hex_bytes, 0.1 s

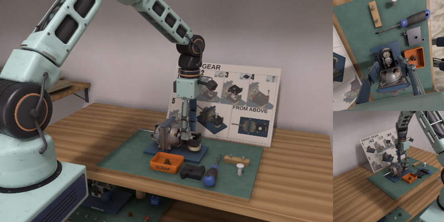R 76 428 1009, 1 100 0, -37 0 -93, 66. Base. Camera 533, 0 34 94, 100 0 0

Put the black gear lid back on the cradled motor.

80781277180080080085D800800800
